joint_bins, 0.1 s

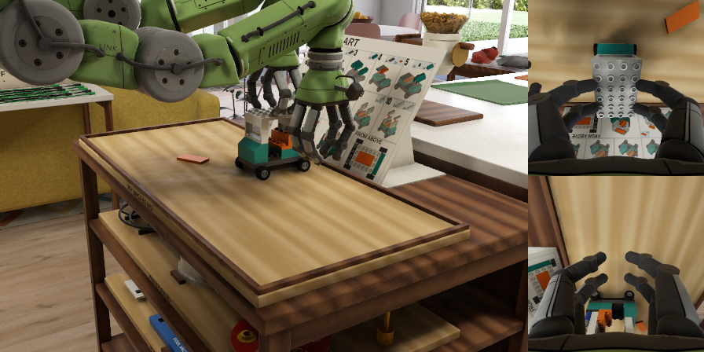R joints -2 15 49 47 124 143 -56, 592 -179 103, 0 0 -100, -100 -4 0, 26, tips 19 -21 147, 18 21 147, -18 20 146, -18 -21 147. L joints -22 32 42 34 125 140 58, 602 -9 140, -1 3 -100, 0 100 3, 48, tips 19 33 134, 18 -32 132, -18 -32 132, -18 33 133. Torso joints 761. Base. Camera -14 -950 404, 50 80 -34, 85 -53 1

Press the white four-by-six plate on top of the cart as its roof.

128 128 128 128 128 128 128 52 128 128 128 128 128 128 128 128 128 128 128 128 128 128 129 128 127 129 128 106 128 127 128 128 128 128 128 128 128 128 128 128 128 128 128 128
